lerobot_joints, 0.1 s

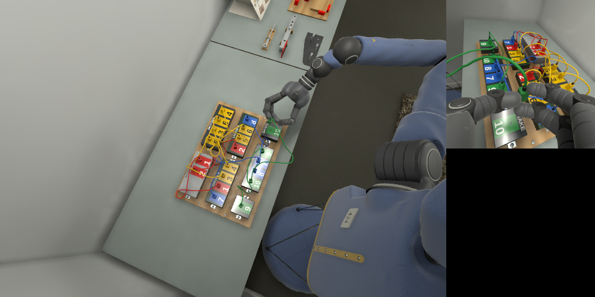R joints 125 111 -119 141 -53 20 149, 471 -354 1023, 38 71 -59, 92 -38 14, 0, tips 0 -11 158, 15 18 165, -15 1 157. Torso joints 666. Base. Camera 434 118 2005, 17 -28 -95, -92 -39 -5
{"j1.pos": 125.3, "j2.pos": 110.7, "j3.pos": -119.0, "j4.pos": 140.9, "j5.pos": -53.1, "j6.pos": 19.5, "j7.pos": 149.2, "grip.pos": 0, "thumb_x.pos": 0.0, "thumb_y.pos": -10.7, "thumb_z.pos": 158.2, "index_x.pos": 15.2, "index_y.pos": 18.1, "index_z.pos": 164.8, "middle_x.pos": -15.2, "middle_y.pos": 0.9, "middle_z.pos": 156.8, "t1.pos": 665.8, "forward.pos": 0.0, "left.pos": 0.0, "turn_left.pos": 0.0}

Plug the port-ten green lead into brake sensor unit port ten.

{"j1.pos": 124.1, "j2.pos": 115.9, "j3.pos": -124.1, "j4.pos": 140.1, "j5.pos": -50.1, "j6.pos": 16.6, "j7.pos": 144.4, "grip.pos": 0, "thumb_x.pos": 0.0, "thumb_y.pos": 0.3, "thumb_z.pos": 151.7, "index_x.pos": 15.2, "index_y.pos": -0.9, "index_z.pos": 154.3, "middle_x.pos": -15.2, "middle_y.pos": -2.6, "middle_z.pos": 155.3, "t1.pos": 666.0, "forward.pos": 0.0, "left.pos": 0.0, "turn_left.pos": 0.0}
